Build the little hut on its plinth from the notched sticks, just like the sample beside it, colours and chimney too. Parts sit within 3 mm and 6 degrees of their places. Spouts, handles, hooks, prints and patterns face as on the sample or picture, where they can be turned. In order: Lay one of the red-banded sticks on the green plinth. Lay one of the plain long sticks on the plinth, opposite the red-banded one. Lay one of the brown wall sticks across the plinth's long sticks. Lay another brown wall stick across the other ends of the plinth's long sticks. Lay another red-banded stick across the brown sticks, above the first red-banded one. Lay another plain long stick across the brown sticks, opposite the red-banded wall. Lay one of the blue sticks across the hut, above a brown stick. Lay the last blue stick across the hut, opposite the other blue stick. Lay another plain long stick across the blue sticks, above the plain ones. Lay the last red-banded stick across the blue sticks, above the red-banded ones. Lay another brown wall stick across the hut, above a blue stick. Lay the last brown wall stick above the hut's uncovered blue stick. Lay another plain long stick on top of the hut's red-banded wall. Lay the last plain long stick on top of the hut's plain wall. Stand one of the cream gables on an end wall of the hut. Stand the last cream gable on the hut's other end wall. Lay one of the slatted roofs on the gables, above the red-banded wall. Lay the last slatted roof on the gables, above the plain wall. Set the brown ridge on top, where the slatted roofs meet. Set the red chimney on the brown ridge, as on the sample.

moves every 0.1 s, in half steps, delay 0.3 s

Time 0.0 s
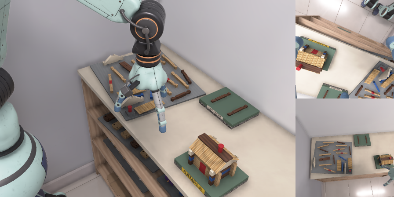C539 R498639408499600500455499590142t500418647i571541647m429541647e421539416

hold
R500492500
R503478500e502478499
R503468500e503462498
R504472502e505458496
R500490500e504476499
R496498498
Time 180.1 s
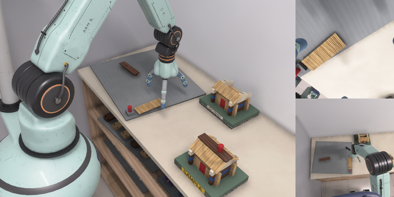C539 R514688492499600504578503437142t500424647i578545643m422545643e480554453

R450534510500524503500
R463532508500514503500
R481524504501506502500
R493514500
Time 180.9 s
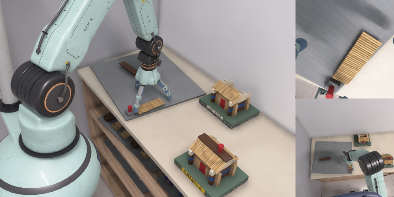C539 R498698495496600504553506415142t500424647i578545643m422545643e478558460

R502514506
R503526510
R502528509
R502524506
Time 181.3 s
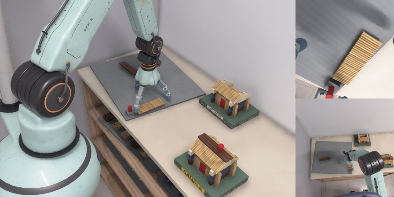C539 R498698495496600504553505415142t500424647i578545643m422545643e478558460

R501518502
R502510503
R508504507
R514500512
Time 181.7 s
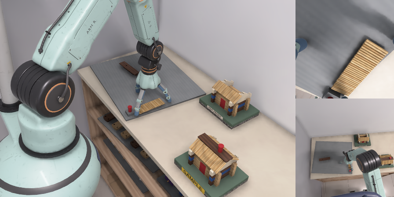C539 R498704497496600504553505415142t500424647i578545643m422545643e480562464

R518500517
R515500516
R510500510
R504500505
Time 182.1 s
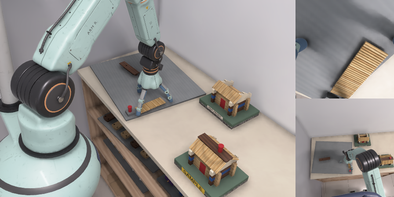C539 R500705498496600504553505415142t500424647i578545643m422545643e481564465

R496498505
R489494508
R487492510
R490492510
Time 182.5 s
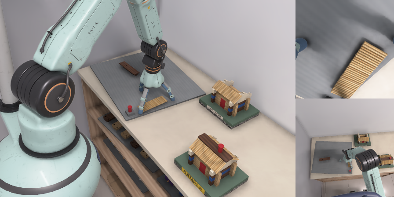C539 R502705501496600504553505415142t500424647i578545643m422545643e481565465

R495494506
hold
hold
hold
